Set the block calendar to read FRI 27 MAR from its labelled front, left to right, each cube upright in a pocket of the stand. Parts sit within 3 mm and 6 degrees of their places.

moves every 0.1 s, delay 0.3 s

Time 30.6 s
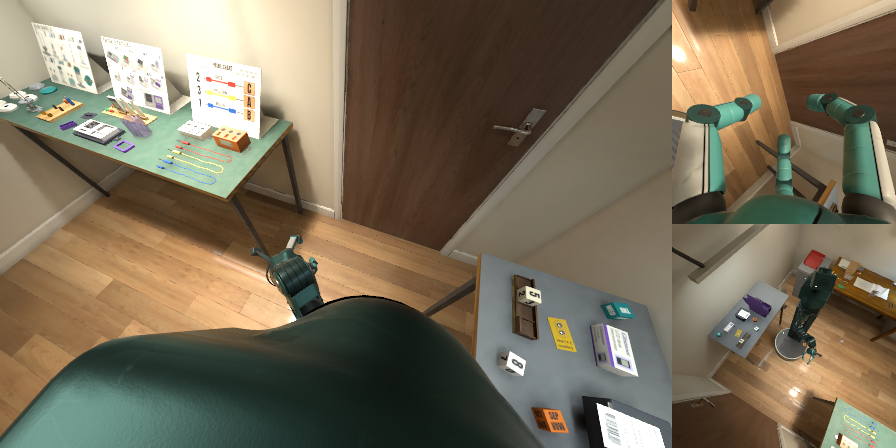C556 R474655328515569570585455527062t500461652i533519653m466520653e507645246 E521557

B541500488
B548499489
B554499490
B559499491
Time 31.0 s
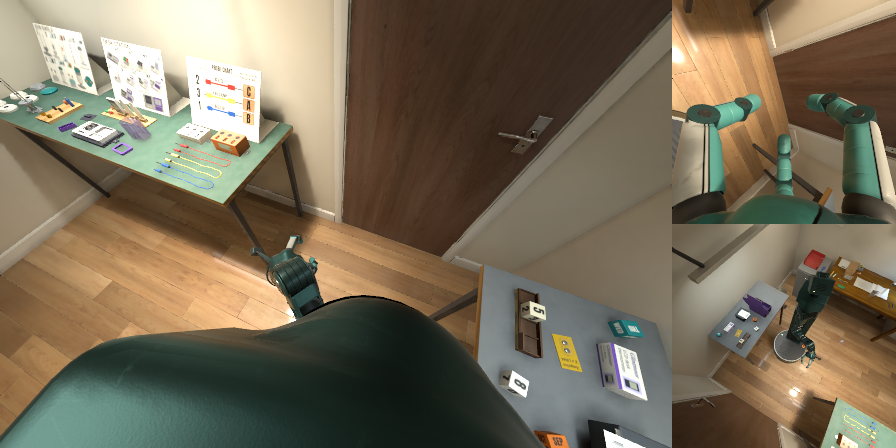C557 R474655328515569570585455527062t500461652i533519653m466520653e507645246 E521557

B564498493
B568498493
B571498495
B573498497
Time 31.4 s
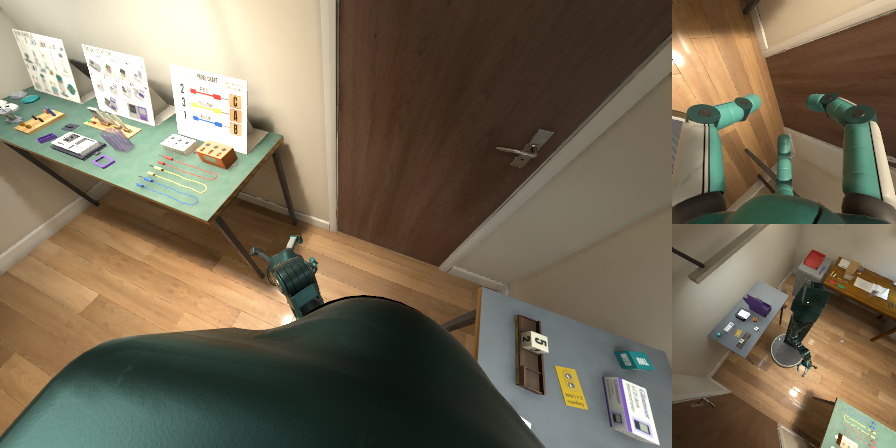C557 R474655328515570570585455527062t500461652i533519653m466520653e507645246 E521557

B573498498
B573498499
B572498501
B570499502
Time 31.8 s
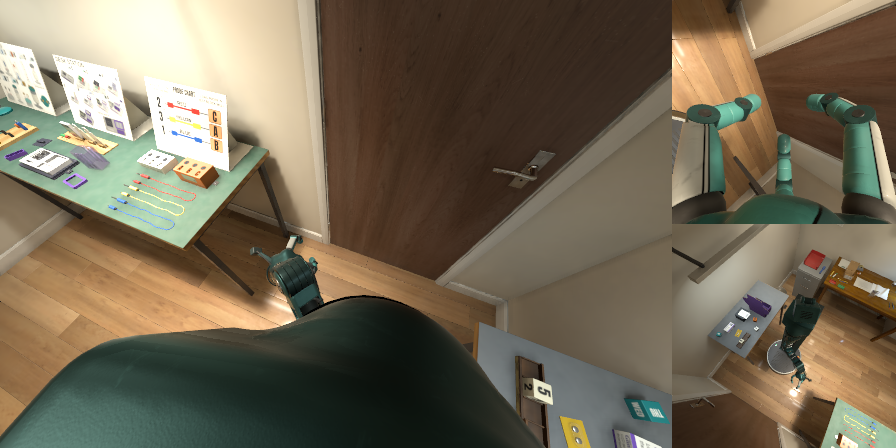C557 R474655328515570570585455527062t500461652i533519653m466520653e507645245 E521557

B566499503
B562499502
B556499502
B551499502
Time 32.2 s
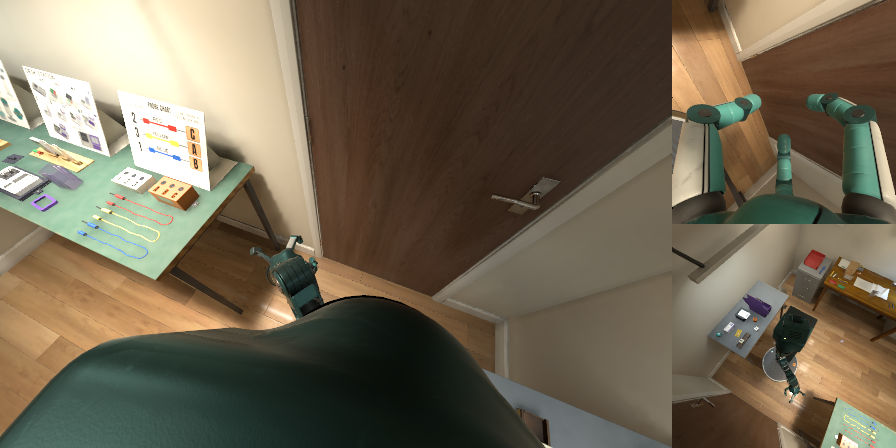C557 R473655328515570570585455527062t500461652i533519653m466520653e506645245 E521557

B544499502
B537499502
B529499503
B521499503
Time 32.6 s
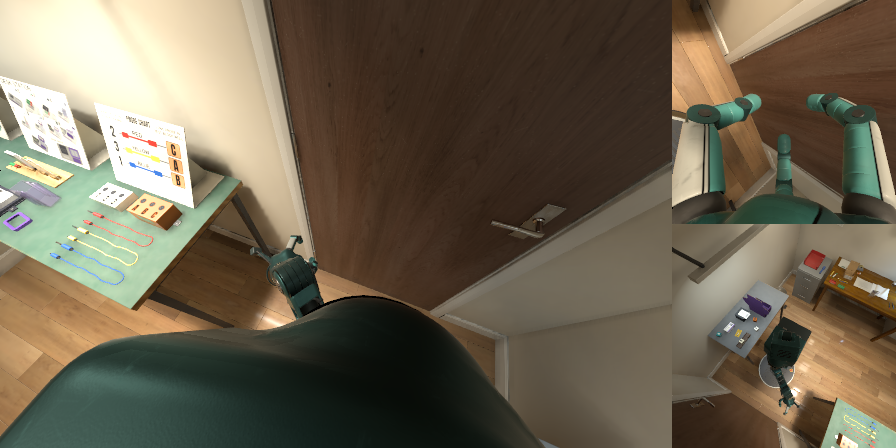C557 R473655328515570570585455527062t500461652i533519653m466520653e506645245 E521557

B512499502
B505499500
B500499494
B499499485
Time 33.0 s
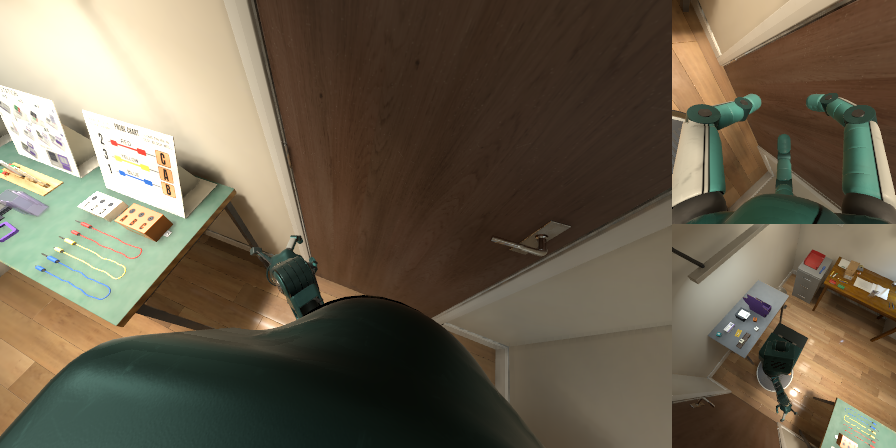C557 R473655328515570570585455527062t500461652i533519653m466520653e506645245 E521557

B500499474
B500499466
R502500501 B500499460
B500499452
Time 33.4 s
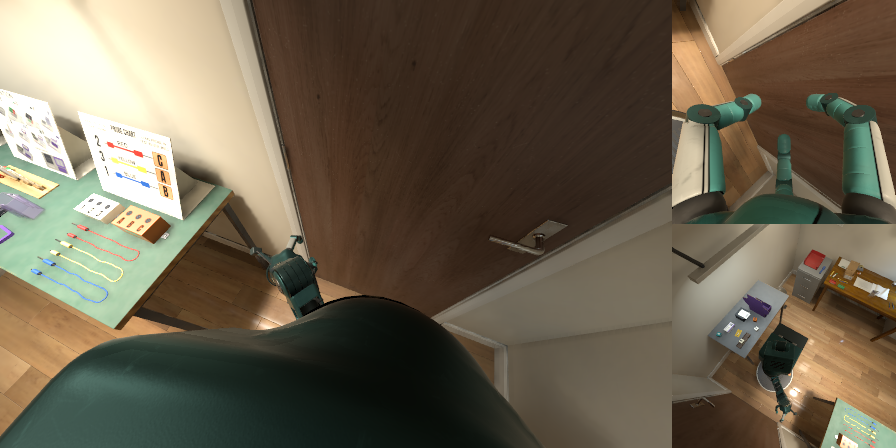C557 R474655328515570570585455527062t500461652i533519653m466520653e507645246 E521557

B500499445
B500499439
B500499434
B500499429
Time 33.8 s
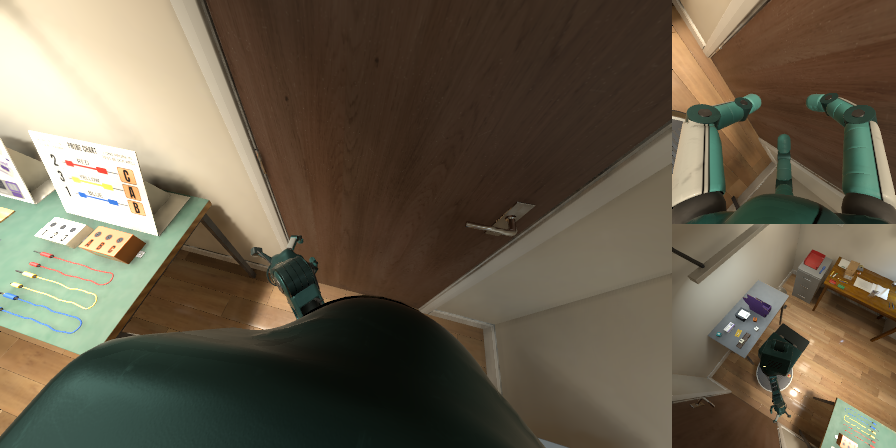C557 R474655328515570570585455527062t500461652i533519653m466520653e507645245 E521557

B499499424
B499499420
B499499417
R501500500 B499499416
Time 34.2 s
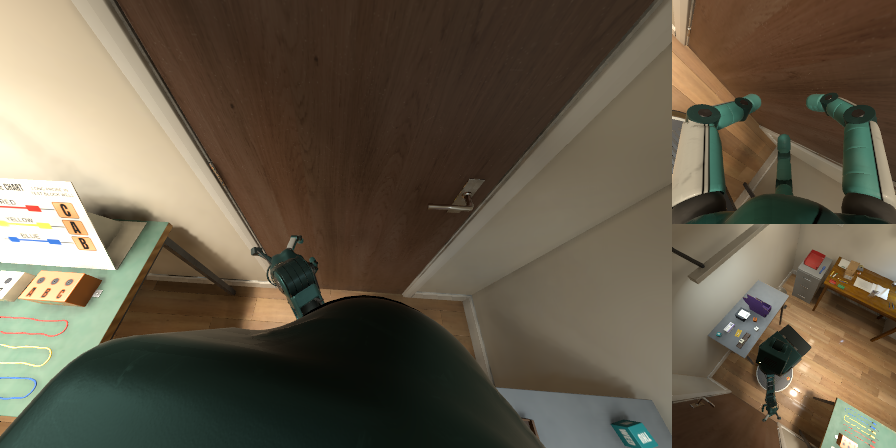C557 R474655328515570570585455527062t500461652i533519653m466520653e507645245 E521557

B499499415
B500499414
B500499415
B499499418
